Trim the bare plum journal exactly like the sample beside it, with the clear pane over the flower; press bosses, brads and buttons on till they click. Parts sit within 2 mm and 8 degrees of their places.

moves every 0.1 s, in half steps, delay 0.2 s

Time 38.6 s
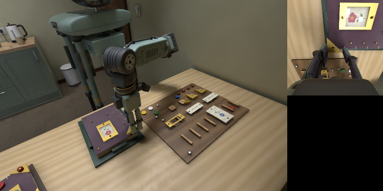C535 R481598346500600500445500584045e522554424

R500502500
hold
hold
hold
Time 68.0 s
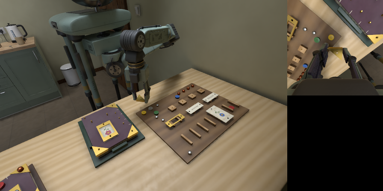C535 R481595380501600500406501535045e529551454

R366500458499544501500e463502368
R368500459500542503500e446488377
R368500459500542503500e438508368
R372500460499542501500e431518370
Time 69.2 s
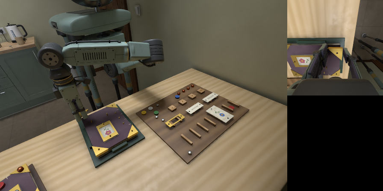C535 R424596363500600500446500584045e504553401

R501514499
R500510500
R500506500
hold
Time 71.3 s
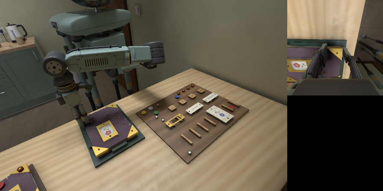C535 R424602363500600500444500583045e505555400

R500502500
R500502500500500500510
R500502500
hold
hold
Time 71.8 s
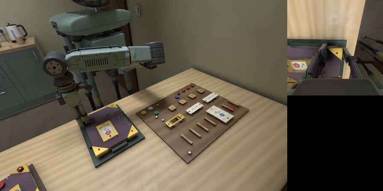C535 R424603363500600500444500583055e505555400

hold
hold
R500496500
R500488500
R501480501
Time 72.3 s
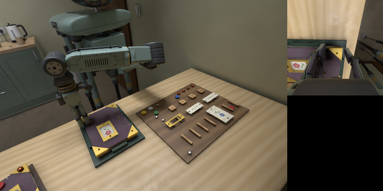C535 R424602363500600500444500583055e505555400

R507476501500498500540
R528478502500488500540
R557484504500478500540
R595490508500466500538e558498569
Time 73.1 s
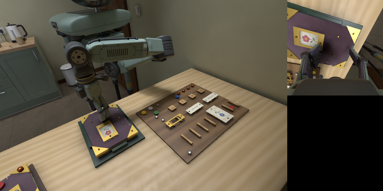C535 R451597365500600500419500559093e520554420

R642500514501448499500e542510598
R642500514501448499500e532510591
R640500512501448499500e523510583
R642500511501448499500e516508573
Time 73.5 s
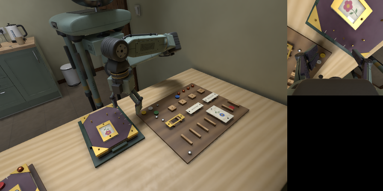C535 R484597368499600500402499520098e530557441

R643500512500448497500e511506566
R643500512500448497500e507504556
R640500512500448497500e504502542
R637502510500450497500e502502530
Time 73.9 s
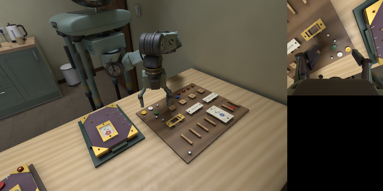C535 R511597371499600500401499486098e532559456

R635506510500450497500e502502521
R611514509500458500500e502506510
R591520506500466500500e503508506
R558524503500478497500
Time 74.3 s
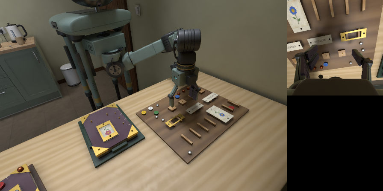C535 R541599374499600500414499449098e533560461

R533524501500488497500
R513520498500496497500
R504512498
R499506499
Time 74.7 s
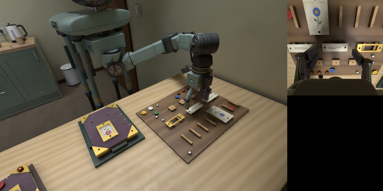C535 R547603374500600500418500442098e534562461

hold
hold
hold
hold
R500506500
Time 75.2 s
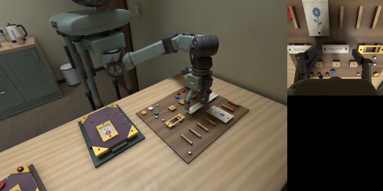C535 R547603374500600500418500443098e534563461

R500514500
R500520500
R499522499
R499518499
R500510500
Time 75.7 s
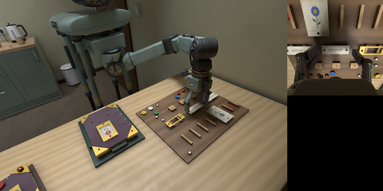C535 R547607374500600500418500443098e535565461

hold
hold
R500500500500500500485
hold
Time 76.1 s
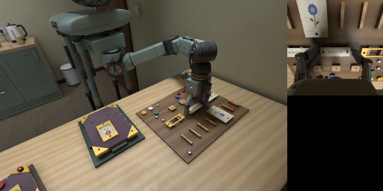C535 R547608374500600500418500443098e535565462

hold
hold
hold
hold
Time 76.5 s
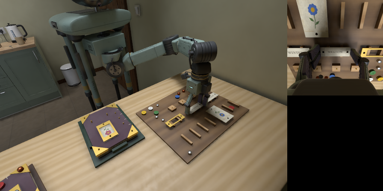C535 R547608374500600500418500443086e535565462

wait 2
R499492501
R494482500
R477470498
R453462494e491474495
R421462490500502500500e489468495
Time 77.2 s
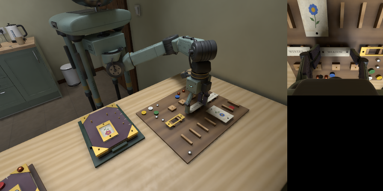C535 R546606374500600500418500443086e534564461

R392466488e490472490
R377478487e491476483
R374490487e491476478
R368498487e489478468
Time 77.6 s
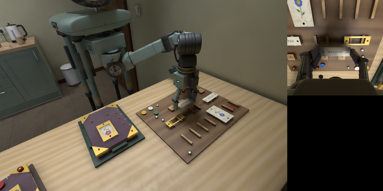C535 R528598372501600500418501443086e532558459

R371500487500502503500e488478463
R370502486e486478454
R370500486e490494438
R367500486e490506424
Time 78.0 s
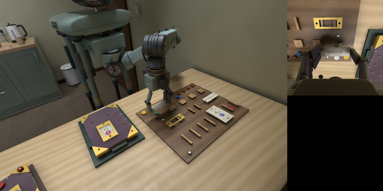C535 R500598369501600500417501444086e529552452

R371502485501502501500e483504417
R372502486e478510407
R374502487e470502410
R381504489499502501500e461494416
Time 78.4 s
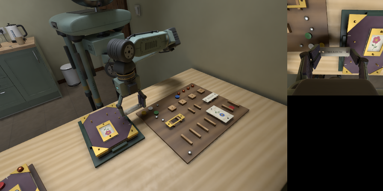C535 R469598366501600500417501445086e526553434

R394506490e461508416
R421506490e470516433
R445506491
R470504496
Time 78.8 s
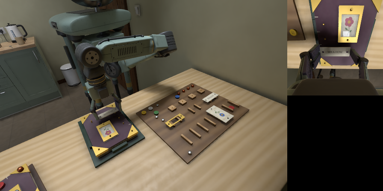C535 R447599364501600500416500445086e518553417

R487504499
hold
hold
hold
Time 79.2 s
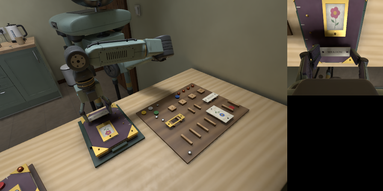C535 R442600363500600500416500445086e516553414

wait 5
R500504500
R500508500
R500510500
R500508500
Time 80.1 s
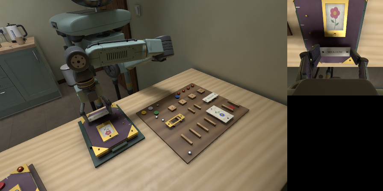C535 R443600363500600500416500445086e516554414

R500508500
R500510500
R500510500
R500508500
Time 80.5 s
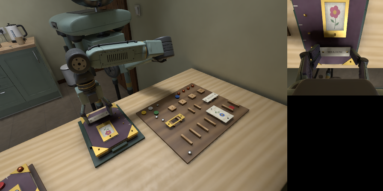C535 R443602363500600500416500445086e516555414

R500508500
hold
R500502500
hold
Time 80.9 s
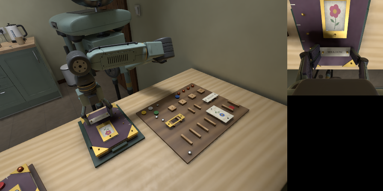C535 R443604363500600500416500445086e517555413

hold
hold
R500500500500500500510
hold
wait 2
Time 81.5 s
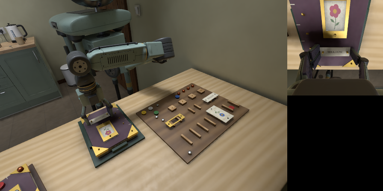C535 R443604363500600500416500445095e517555413

hold
hold
R500494500
R503488500
R511482500
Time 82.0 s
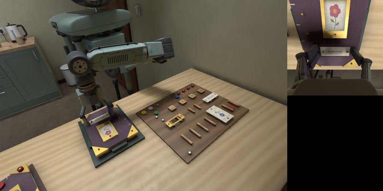C535 R443603363500600500416500445096e517555413

R525478499
R561480497
R596488492
R627494489500498500500e547524567
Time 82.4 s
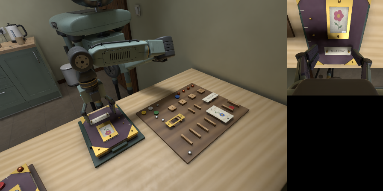C535 R449599363500600500416500445096e519555417

R640498490e543524571
R644500491501498499500e538526567
R643504490501498499500e530524559
R644508488e518496565
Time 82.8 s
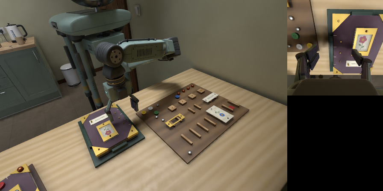C535 R477598361499600500417500444096e528561432

R643510490e513494556
R636510491499498499500e511506538
R621514492
R590514492
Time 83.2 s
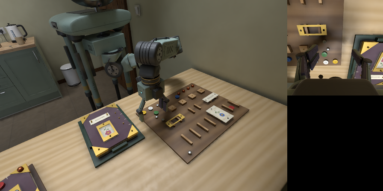C535 R511601359499600500418499443096e532563443

R561512494
R534508496
R516506498
hold
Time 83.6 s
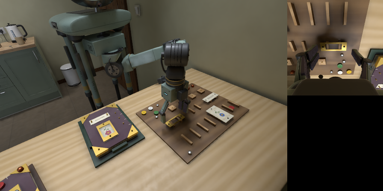C535 R522603358499600500418499443096e533566444

hold
hold
hold
hold
R499508499
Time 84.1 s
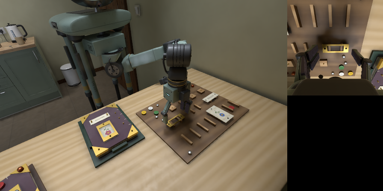C535 R523603358500600500418500443096e533566444

R499516499
R501522499
R501520499500498500500
R500516500
R500512500
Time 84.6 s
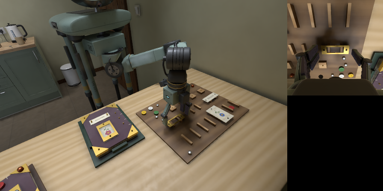C535 R523607357500600500418500443096e534568444

R500506500e500498500
Re499492501
hold
R500500500500500500487
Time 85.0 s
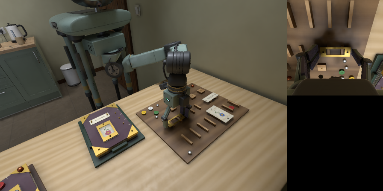C535 R523609357500600500418500442096e534568445

hold
hold
hold
hold
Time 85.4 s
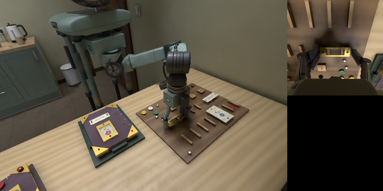C535 R523609357500600500418500442087e534568445

hold
R500492500
R494482500
R476470502
R452462504
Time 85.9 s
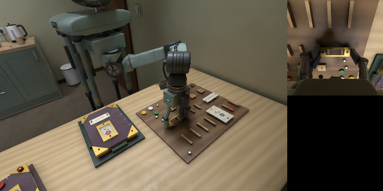C535 R522607357500600500418500442086e534567445

R417460506500502500500
R388466510e485468481
R371478510e484470473
R364490509501502501500e482474466
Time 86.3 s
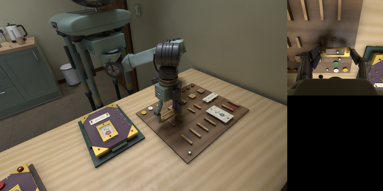C535 R509600358500600499418500443086e532562442

R366498510e479476458
R369500510501502501500e475476451
R366502510e470476444
R366504510e463474440
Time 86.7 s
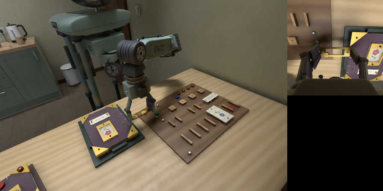C535 R481598361501600500417501444086e527556434

R379504508499502501500e462482439
R390504508e466508429
R414506506500502503500e473516438
R441506504e478506459
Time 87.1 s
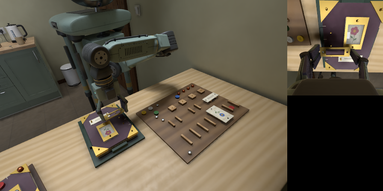C535 R454598363501600500417501445086e519553420

R468504502
R486504500
hold
hold
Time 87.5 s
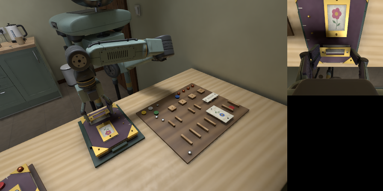C535 R443600364500600500416500445086e516553414

hold
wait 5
R500504500
R499506499
R499508499
